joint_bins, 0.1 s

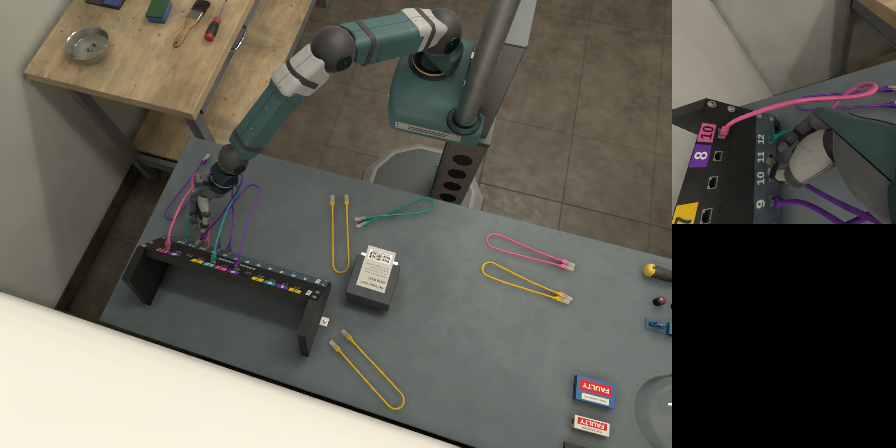R joints -49 61 67 11 97, 549 619 941, -7 84 -55, 82 -27 -51, 12, tips 15 28 124, 15 66 125, 6 44 74. Torso joints 674. Base. Camera -3 933 2090, 16 -35 -93, -95 -30 -5

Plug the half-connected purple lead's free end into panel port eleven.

127 130 125 128 128 31 128 128 128 128 128 128 128 128 128 128 128 128 128
